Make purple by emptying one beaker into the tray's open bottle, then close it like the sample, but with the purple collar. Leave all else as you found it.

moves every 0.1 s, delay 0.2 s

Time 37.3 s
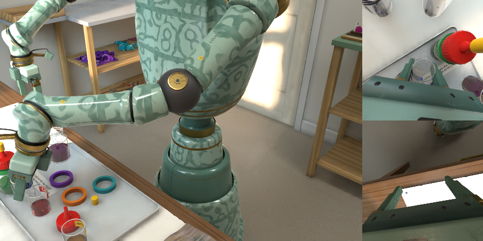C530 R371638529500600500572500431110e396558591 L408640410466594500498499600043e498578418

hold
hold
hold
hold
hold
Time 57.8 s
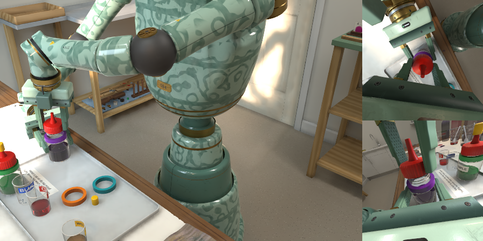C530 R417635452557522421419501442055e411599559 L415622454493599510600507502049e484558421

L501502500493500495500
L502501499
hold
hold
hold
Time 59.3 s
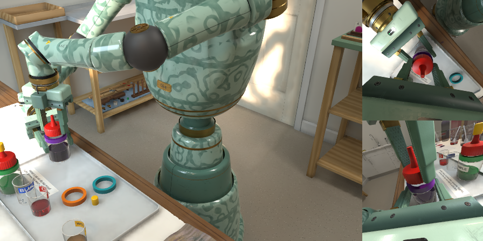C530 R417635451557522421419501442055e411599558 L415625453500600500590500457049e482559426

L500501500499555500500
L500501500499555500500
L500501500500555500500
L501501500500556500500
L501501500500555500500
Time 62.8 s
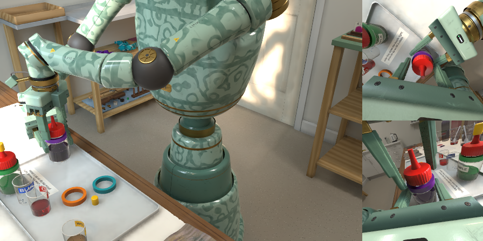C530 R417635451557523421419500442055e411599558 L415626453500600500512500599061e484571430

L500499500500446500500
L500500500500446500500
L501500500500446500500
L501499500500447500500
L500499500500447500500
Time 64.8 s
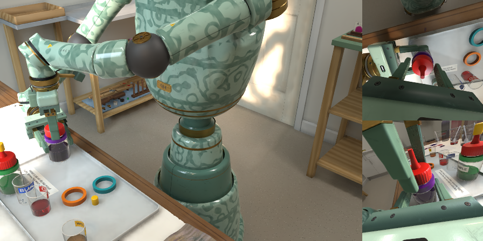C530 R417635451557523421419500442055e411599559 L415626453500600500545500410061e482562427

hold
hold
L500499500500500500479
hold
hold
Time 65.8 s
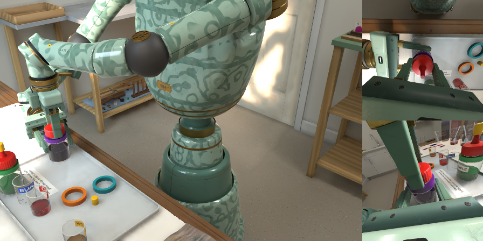C530 R417635451557522421419500442055e411599559 L415626453500600500555500416049e482562427

L501500500500543500500
L500500500500549500500
L500500500500553500500
L500500500500554500500
L501500500500554500500
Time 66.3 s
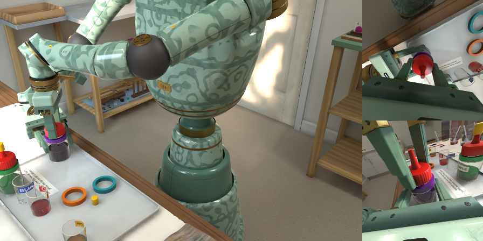C530 R417635451557523421418501442055e411599559 L415626453500600500492500400049e482564427

L501499500500554500500
L500499500500554500500
L500500500500554500500
L500500500500554500500
L501500500499554500500
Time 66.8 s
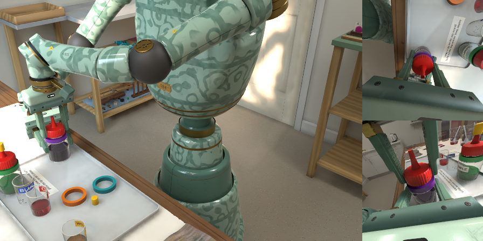C530 R417635451557523421418501442055e411599559 L415626453500600500413500450049e483567428

L501499500499554500500
L501499500500554500500
L500500500500554500500
L500500500500555500500
L500499500499555500500
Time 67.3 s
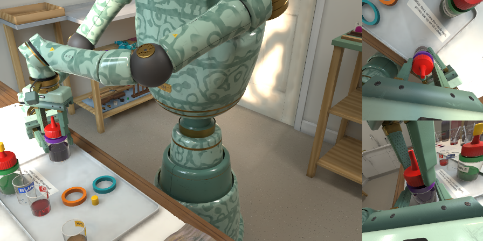C530 R417635451557522421419501442055e411599559 L415626453500600500410500544049e484569429

L501499500499554500500
L501499500499553500500
L500500500500553500500
L500499500500549500500
L500499500499544500500
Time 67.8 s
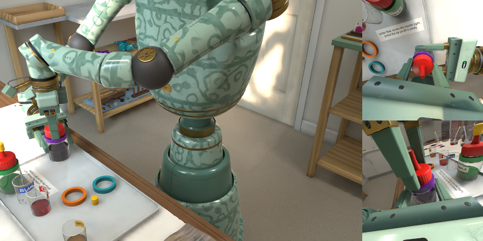C530 R417635451557522421419500442055e411599559 L415626453500600500486500599049e484571430

L501499500499537500500
L501499500500531500500
L501499500500524500500
L500499502500518501500
L500499502500511501500
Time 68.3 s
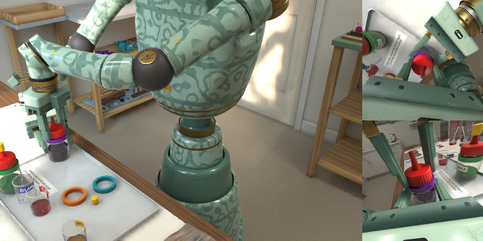C530 R417635451555523420417500444055e411599559 L416626453501600500550500586049e484571431

R501500500500498500500
hold
hold
hold
L500499501500503500513
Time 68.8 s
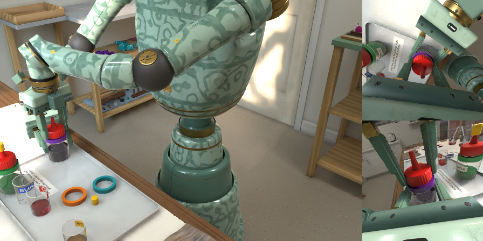C530 R417635451555523420417500444054e411599559 L415626453500600500559500581049e484572431

hold
R501499500 L501499500
hold
L501496499500500500500
L501490499500499500500
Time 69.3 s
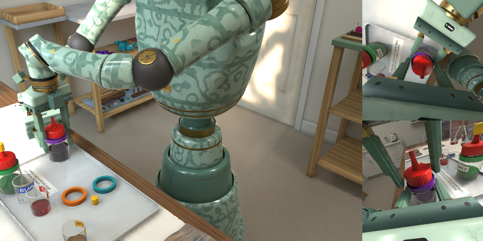C530 R417635451557523421419500442054e411599558 L415626453500600500561500579062e484572431

L505483493500497500500
L513477483500494500500
L522479471500492500497
L529490462500491500500
L532501457500490499491
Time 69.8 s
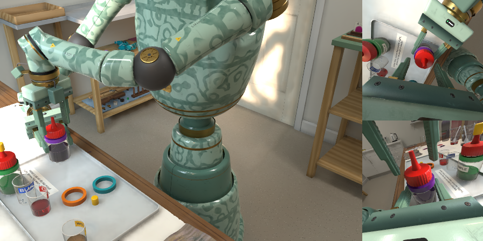C530 R417635451557523421419500442054e411599558 L419619449500600500556500583062e488569422

L533509456501489499500
L533515456500488499492
L533518457500488500500
L532519458500489500493
L530519461500491499500
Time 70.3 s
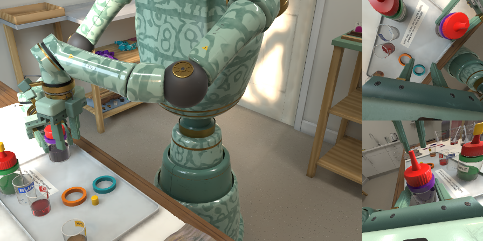C530 R417635451557523421419500442054e411599558 L435622427500600500539500592042e507572406

L525517466500493499497
L519513474500494500500
L513508483500496500500
L508505489
L505503494
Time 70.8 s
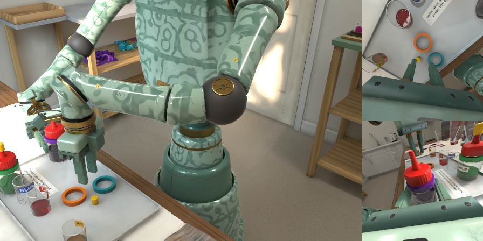C530 R417635451557523421419500442054e411599558 L448630409500600500526500597032e520576401

hold
hold
hold
hold
hold
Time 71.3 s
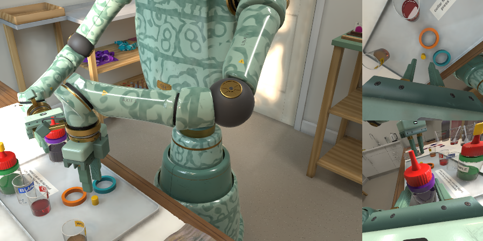C530 R417635451557523421419500442054e411599558 L450631407500600500525500597032e522576401

L500505501500499500497
L500511501500499500494
L500519502
L500523501
L500521501
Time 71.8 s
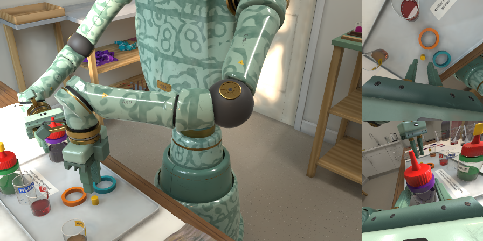C530 R417635451557523421419500442054e411599558 L450634407500600500525500597026e521578402

L500514501
L500510501
L500507500
L500505500
hold
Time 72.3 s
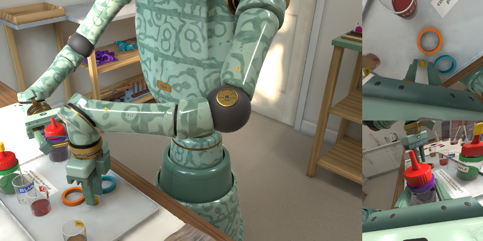C530 R417635451557523421419500442054e411599558 L450643407501600500525500597026e521582405

L501501500
hold
L501500500500500500474
hold
hold
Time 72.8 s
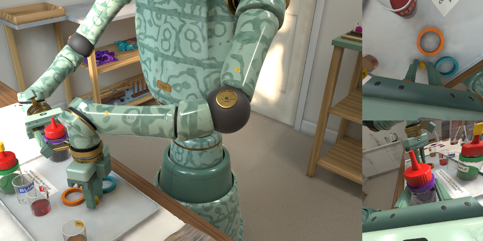C530 R417635451557523421419500442054e411599558 L450645407500600500525500597026e521582405

hold
hold
hold
L499493502
L497485505
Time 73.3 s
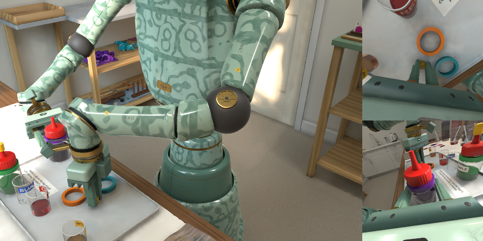C530 R417635451557523421419500442054e411599558 L450645407500600500525500597014e521582405

L491476513
L484470522
L477468531500500500500
L473469536
L471471539
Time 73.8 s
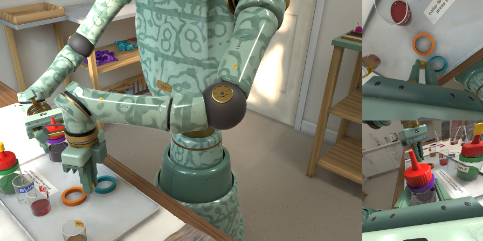C530 R417635451557523421419500442054e411599558 L445634414500600500525500597014e515577404

L472472539
L472472539
L471472539
L471472539
L472473538
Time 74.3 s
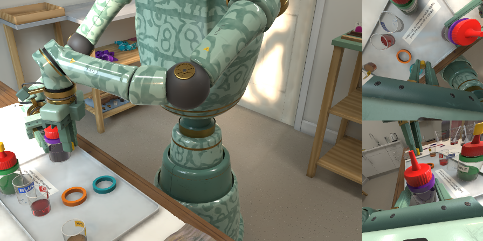C530 R417635451557523421419500442054e411599558 L430619434500600500525500597014e496568413

L476478534
L481486528
L487495518
L491501511
L496505506
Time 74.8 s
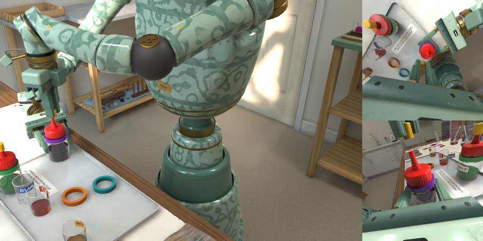C530 R417635451557523421419500442054e411599558 L417609451501600500525500597014e483561425

L499505503
hold
hold
hold
hold
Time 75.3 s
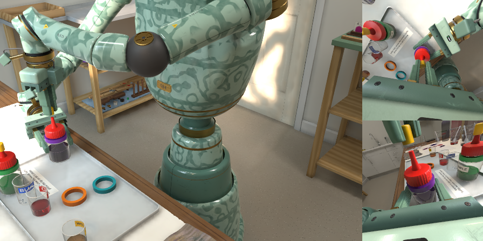C530 R417635451557523421419500442054e411599558 L415611453500600500525500597014e482562427

hold
L501502500
L501504500
L501506500
L501507500
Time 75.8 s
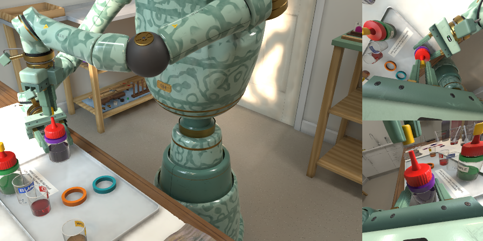C530 R417635451557523421419500442054e411599558 L415611453500600500525500597014e482562427

L501507500
L500505500
L500502500
hold
hold
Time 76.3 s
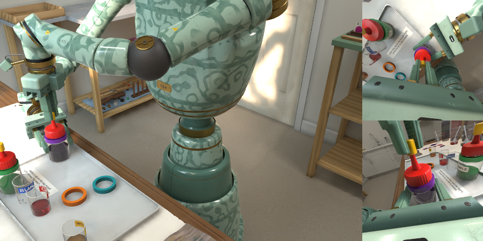C530 R417635451557523421419500442054e411599558 L415614453500600500524500597014e482564427

hold
L501502500
L501505500
L501507500
R501499501500500500513 L501507500
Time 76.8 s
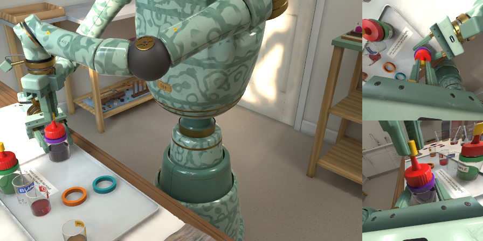C530 R417635451557523421419500442054e411599558 L415615453500600500525500597014e483564427

L501508500
L501510500
R499501499
R499501499 L501511500
hold
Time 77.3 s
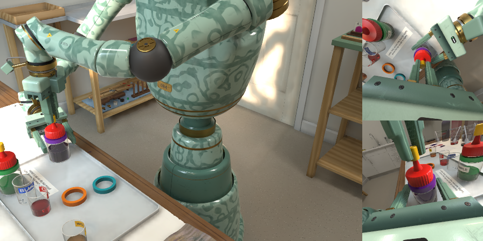C530 R418635452557523421419500442067e411599559 L415616453499600500525500597014e483565427

hold
hold
hold
hold
R498500500
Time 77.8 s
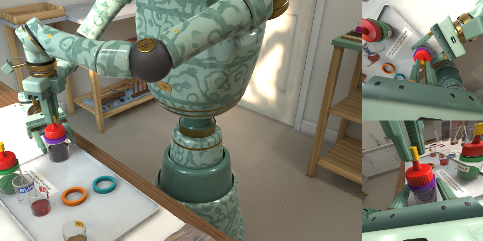C530 R418635451557523421419500442067e411599558 L415616453499600500525500597014e483565427

hold
hold
hold
R497498503 L501507499
R493496509 L501504499
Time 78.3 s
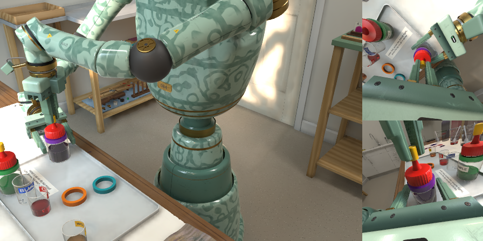C530 R417635452557523421419500442067e411599558 L415616453499600500525500597014e483565427

R486492518 L501501500
R481488526 L501500500
R477483532 L501498500
R476479534
R478477532e495485524 L500496500
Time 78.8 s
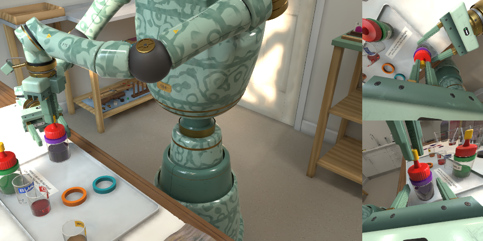C530 R411631460556523421418500442067e408594567 L415616453500600500525500597014e483565427

R482479527e499489519 L500496500
R487483519e500493513 L500496500
R492490511e500497507 L501497500
R497495505
hold
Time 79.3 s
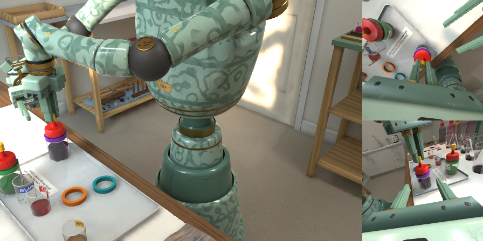C530 R401621474556523421419500442067e407589577 L415615453500600500524500597014e483564427

hold
L500499501
R500500500
hold
hold
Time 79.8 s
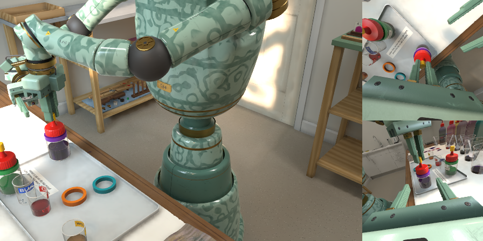C530 R401620474557523421419500442067e406589577 L415615453500600500525500597014e483564427

hold
hold
hold
R502500501
hold
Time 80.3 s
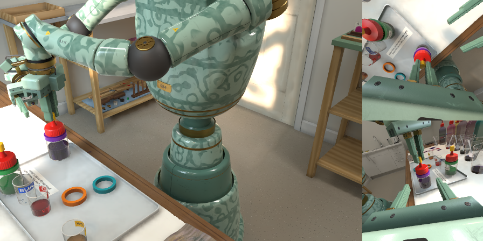C530 R400620474557523421419500442067e406589577 L415615453500600500525500597014e483564427

hold
hold
L501501500
L501503500
L500504500
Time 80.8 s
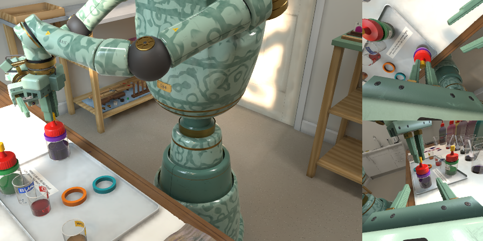C530 R401620475557523421419500442067e407589577 L415615453500600500525500597014e483564427

L500503500
R500499500
L501500500499500500522
hold
L500499501500500500500
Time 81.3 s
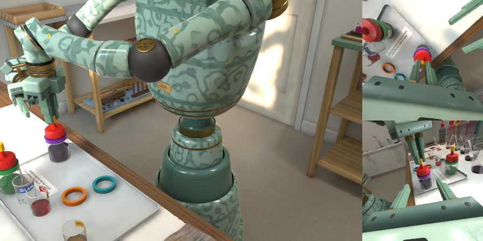C530 R401620475557523421419500442067e407589577 L415616453500600500525500597015e483565427

hold
L501499500
L501496500
L501490500500500500511
L500480500
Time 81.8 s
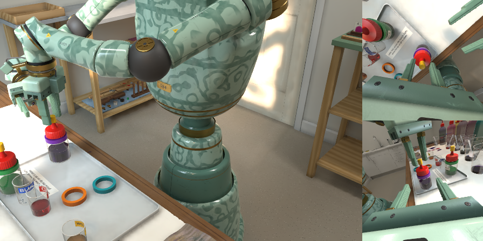C530 R401620475557523421419500442067e407589577 L416616453500600500524500597036e483564427

L500471500500500500517
L501463500
L501458500500500500509
L500460500
L500466501
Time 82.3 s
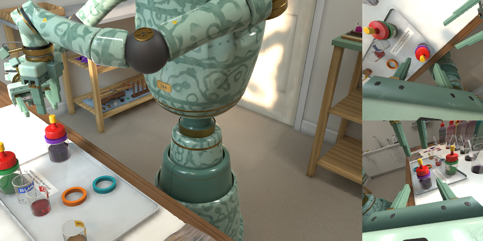C530 R401620475557523421419500442067e407589577 L416602453500600500524500597067e481555424

L501477501
L501485500
L501493500
L500498500500500500503
hold
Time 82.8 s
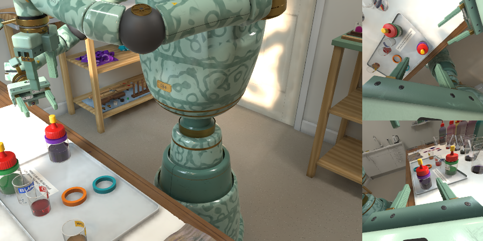C530 R401620475557523421419500442067e407589577 L416589453500600500525500597067e480547424

hold
hold
hold
hold
hold
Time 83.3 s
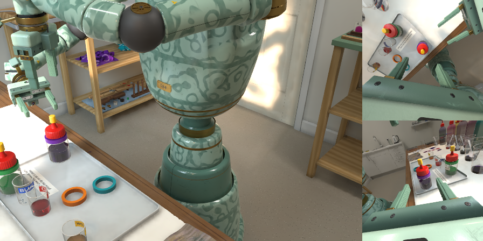C530 R401620475557523421419500442067e407589577 L415589453500600500525500597070e480547424

hold
hold
hold
hold
hold
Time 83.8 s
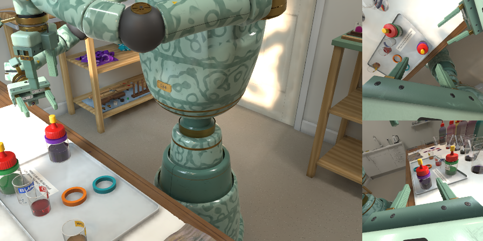C530 R401620475557523421419500442067e407589577 L415589453500600500525500597070e480547424

hold
hold
hold
hold
hold
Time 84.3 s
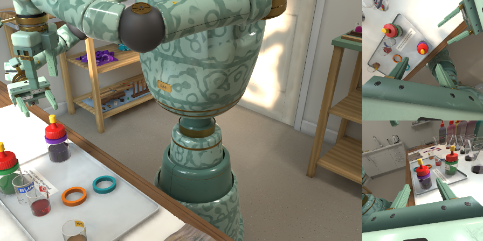C530 R401620475557523421419500442067e407589577 L415589453500600500525500597070e480547424

hold
hold
hold
hold
hold
